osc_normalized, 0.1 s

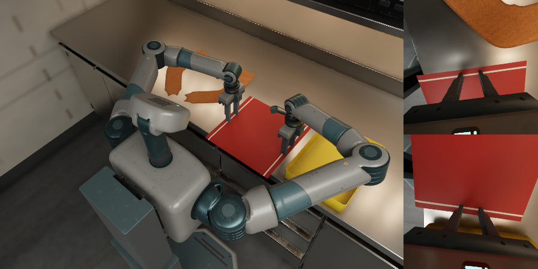R 578 -145 933, 0 0 -100, 100 0 0, 46. L 578 156 933, 0 -1 -100, 100 0 0, 46. Base. Camera -229 -490 2060, 43 47 -77, 67 -74 -7

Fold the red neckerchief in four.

[-0.106, -0.003, -0.001, 0.000, 0.000, 0.000, 0.28, -0.109, -0.002, 0.000, 0.000, 0.000, 0.000, 0.28, 0.000, 0.000, 0.000]
